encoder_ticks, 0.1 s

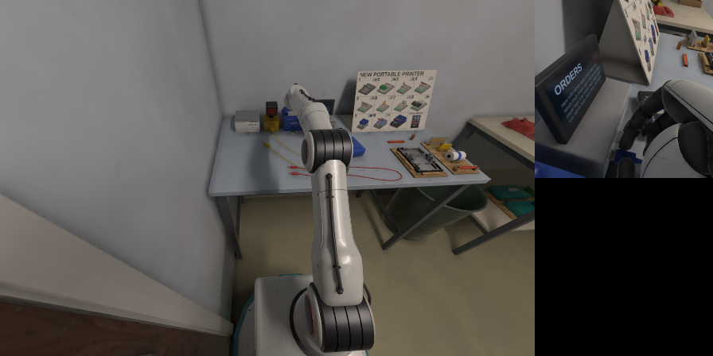R joints 0 47 56 -65 72 97, 881 -146 27, 44 -3 -90, -4 -100 1, 0, tips 19 51 154, 28 82 156, 9 64 89, -15 61 79, -32 59 72. Torso joints 346. Base. Camera 21 152 562, 68 -4 -73, -5 -100 0
2053,2577,2684,1308,2870,3155,0,19,51,154,28,82,156,9,64,89,-15,61,79,-32,59,72,346,0,0,2048

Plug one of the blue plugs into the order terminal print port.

2051,2591,2661,1308,2878,3145,0,25,73,143,30,62,145,9,64,89,-14,62,78,-31,59,72,346,0,0,2048
